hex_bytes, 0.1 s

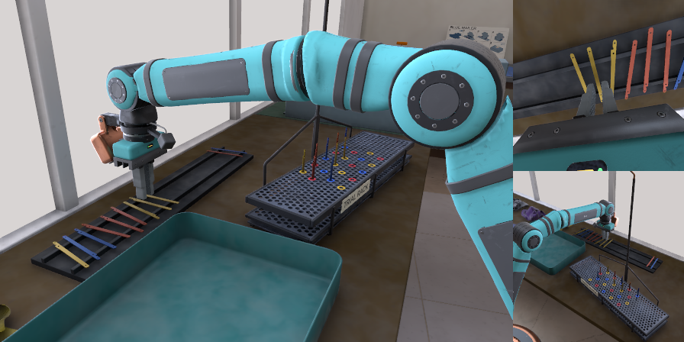R -229 388 783, 0 100 0, -42 0 -91, 13. Base. Camera 438, 1 39 92, 100 -2 0

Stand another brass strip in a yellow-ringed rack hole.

7F57FF846800800800E16800800800
